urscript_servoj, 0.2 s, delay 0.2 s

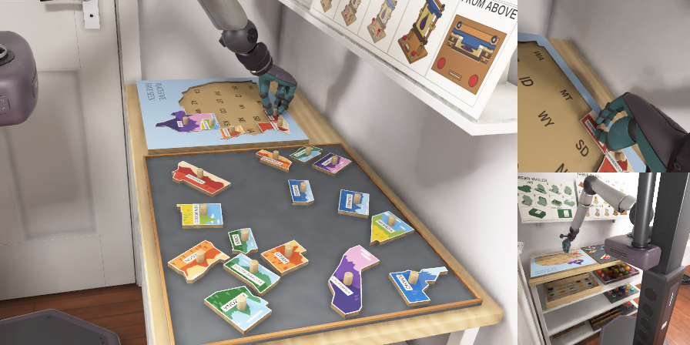R joints -16 64 -3 79 -14 -3 17, 692 169 31, 6 1 -100, 97 22 6, 9, tips 15 34 124, 24 57 125, 7 59 125, -10 43 56, -22 42 51. Torso joints 720. Base. Camera 165 -880 511, 37 79 -49, 92 -39 6
servoj([-0.2774, 1.1139, -0.0522, 1.3731, -0.2529, -0.0494, 0.3006])
rq_move(232)
set_thumb([0.015, 0.034, 0.124])
set_index([0.024, 0.057, 0.125])
set_middle([0.007, 0.059, 0.125])
set_ring([-0.010, 0.043, 0.056])
set_little([-0.022, 0.042, 0.051])
set_torso([0.720])
set_base([0.000, 0.000, 0.0000])

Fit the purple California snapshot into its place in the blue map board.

servoj([-0.2552, 1.0635, -0.0331, 1.4055, -0.2647, -0.0326, 0.2894])
rq_move(200)
set_thumb([0.015, 0.029, 0.124])
set_index([0.024, 0.064, 0.125])
set_middle([0.007, 0.065, 0.125])
set_ring([-0.010, 0.040, 0.064])
set_little([-0.021, 0.038, 0.056])
